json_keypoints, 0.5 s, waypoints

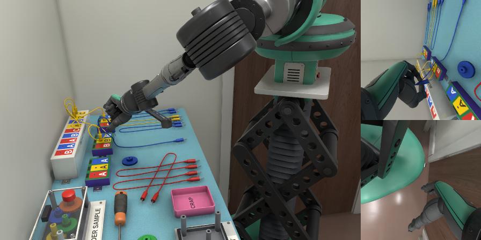R -21 -270 450, -68 -6 -73, 73 -6 -68, 96, tips 15 -12 123, 21 106 124, 4 106 125, -13 107 122, -28 104 102. L 456 317 924, 67 28 -69, -45 89 -7, 1, tips 18 -34 106, 19 -56 108, 6 -45 65, -10 -42 58, -21 -41 52. Base. Camera -103 953 1319, 40 -81 -42, -90 -43 -3
{"right": {"points": [60.3, -263.6, 537.4, -63.9, -267.0, 489.1, 21.1, -273.8, 410.4], "thumb": [15.0, -12.1, 123.1], "index": [21.1, 105.7, 124.2], "middle": [4.0, 106.4, 125.3], "ring": [-12.5, 106.7, 121.6], "little": [-28.2, 104.4, 102.2]}, "left": {"points": [376.3, 283.0, 1006.3, 451.8, 326.4, 923.0, 461.2, 307.4, 924.4], "thumb": [17.8, -34.1, 106.3], "index": [18.8, -56.0, 108.3], "middle": [6.2, -44.5, 64.9], "ring": [-9.7, -42.0, 57.7], "little": [-21.5, -41.5, 52.0]}, "base": [0.0, 0.0, 0.000]}

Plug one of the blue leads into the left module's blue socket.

{"right": {"points": [60.2, -263.3, 537.4, -63.9, -266.8, 489.0, 21.1, -273.9, 410.4], "thumb": [14.9, -12.0, 123.1], "index": [21.1, 105.6, 124.3], "middle": [3.9, 106.3, 125.3], "ring": [-12.6, 106.7, 121.6]}, "left": {"points": [385.1, 325.8, 945.9, 478.9, 376.1, 889.7, 487.3, 357.8, 890.8], "thumb": [17.8, -36.3, 105.1], "index": [18.6, -52.6, 106.7], "middle": [6.2, -44.6, 65.1], "ring": [-9.8, -41.9, 57.8], "little": [-21.5, -40.5, 52.9]}}
